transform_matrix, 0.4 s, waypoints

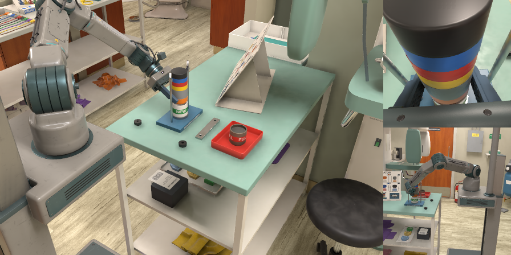R 570 -44 101, 2 -83 -56, -100 -3 0, 59. Base. Camera -455 -750 820, 69 44 -57, 54 -84 0
matrix: 0.016 -1.000 0.020 0.570 -0.560 -0.026 -0.828 -0.044 0.828 0.002 -0.560 0.101; gripper: 0.059
base: 0.000 0.000 0.000

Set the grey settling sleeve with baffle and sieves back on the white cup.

matrix: 0.016 -1.000 0.021 0.570 -0.559 -0.026 -0.829 -0.043 0.829 0.002 -0.559 0.091; gripper: 0.045
